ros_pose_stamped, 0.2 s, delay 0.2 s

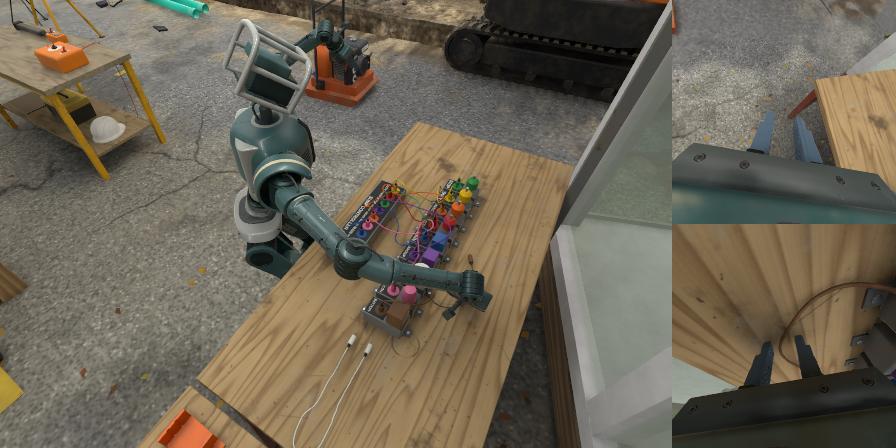R 529 -553 18, 31 28 -91, -67 74 0, 31. L 407 451 306, 57 24 -79, 40 -92 1, 27. Base. Camera 77 -1037 988, 9 67 -74, 98 -19 -4
right_pose: {position: {x: 0.5285, y: -0.5528, z: 0.0182}, orientation: {x: -0.352, y: 0.911, z: 0.078, w: 0.198}}
right_gripper: {position: 0.0310}
left_pose: {position: {x: 0.4073, y: 0.4512, z: 0.3057}, orientation: {x: -0.925, y: -0.195, z: -0.320, w: 0.064}}
left_gripper: {position: 0.0265}
base: {forward: 0.0000, left: 0.0000, turn_left: 0.000}

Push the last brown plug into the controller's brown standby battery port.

right_pose: {position: {x: 0.5231, y: -0.5570, z: 0.0722}, orientation: {x: -0.371, y: 0.896, z: 0.071, w: 0.234}}
